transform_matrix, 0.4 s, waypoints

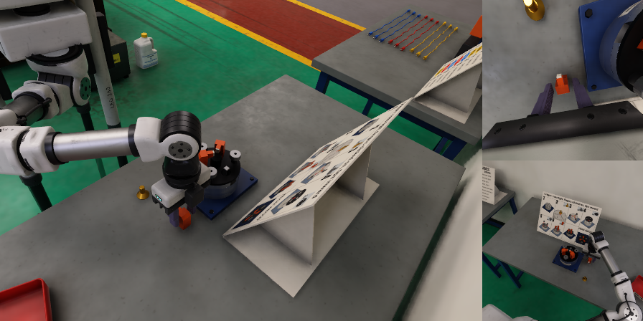R 741 8 888, 0 0 -100, -7 100 0, 38. Base. Camera 1065 -232 1467, -44 55 -71, 70 70 12
matrix: -0.998 -0.070 0.004 0.741 -0.070 0.998 -0.001 0.008 -0.004 -0.002 -1.000 0.888; gripper: 0.038
base: 0.000 0.000 0.000

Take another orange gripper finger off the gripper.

matrix: -0.999 -0.035 0.005 0.739 -0.035 0.999 -0.001 0.014 -0.005 -0.001 -1.000 0.933
